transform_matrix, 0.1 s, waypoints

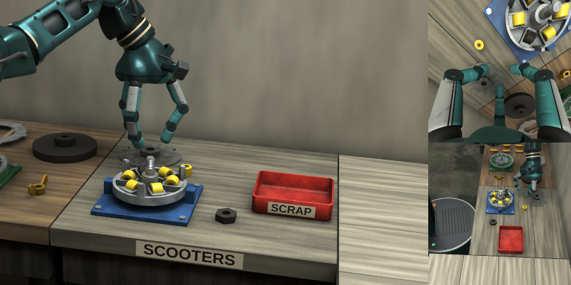R 467 -400 62, -13 -3 -99, -12 99 -1, 44, tips 0 -30 152, 26 15 152, -26 15 152. Base. Camera -639 -407 489, 93 -9 -37, -8 -100 5
matrix: -0.985 -0.121 -0.127 0.467 -0.118 0.993 -0.030 -0.400 0.129 -0.015 -0.991 0.062; gripper: 0.044; thumb: 0.000 -0.030 0.152; index: 0.026 0.015 0.152; middle: -0.026 0.015 0.152
base: 0.000 0.000 0.000

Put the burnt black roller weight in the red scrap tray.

matrix: -0.957 0.085 -0.276 0.403 0.098 0.995 -0.031 -0.396 0.272 -0.056 -0.961 0.067; gripper: 0.046; thumb: 0.000 -0.031 0.151; index: 0.027 0.015 0.152; middle: -0.027 0.015 0.152
